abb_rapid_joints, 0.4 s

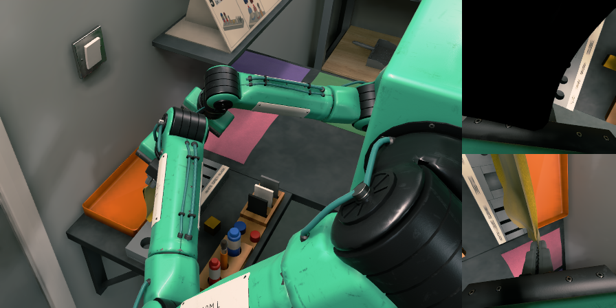R joints 20 23 -35 107 5 -96 -52, 578 -210 171, 43 -20 -88, 90 0 44, 3. L joints 35 10 -60 96 13 -92 -31, 576 -17 173, 44 -1 -90, -90 1 -44, 2. Torso joints 846. Base. Camera 104 549 947, 32 -65 -69, -89 -46 2
T_ROB_R: MoveAbsJ [19.6,22.8,-35.3,107.4,5.4,-95.6,-51.6], vmax, fine, tool0;
T_ROB_R: g_MoveTo 2.5;
T_ROB_L: MoveAbsJ [35.5,10.3,-59.9,96.4,13.4,-91.7,-30.6], vmax, fine, tool0;
T_ROB_L: g_MoveTo 2.2;
Set_torso [846.2];
Set_base [0.0,0.0,0.0];

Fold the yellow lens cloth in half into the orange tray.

T_ROB_R: MoveAbsJ [17.7,23.7,-35.5,110.2,4.9,-96.7,-50.7], vmax, fine, tool0;
T_ROB_R: g_MoveTo 4.4;
T_ROB_L: MoveAbsJ [34.2,10.9,-60.6,99.3,12.6,-93.4,-29.4], vmax, fine, tool0;
T_ROB_L: g_MoveTo 0.0;
Set_base [0.0,0.2,0.0];
